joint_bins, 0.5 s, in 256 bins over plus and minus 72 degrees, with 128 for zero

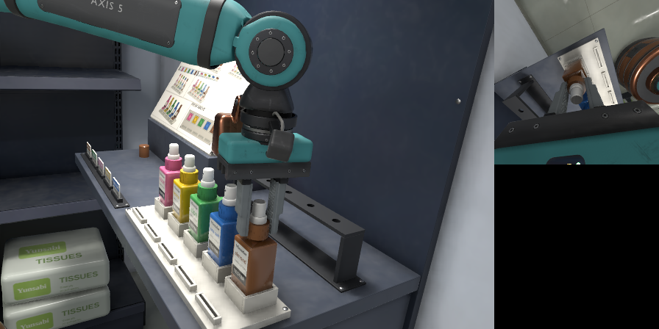R joints 19 14 86 0 80 -120, 755 -241 929, 0 0 -100, -98 -19 0, 31. Camera 650 -708 1165, 17 94 -31, 98 -15 9

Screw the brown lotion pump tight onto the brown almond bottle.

128 128 128 128 128 233 59
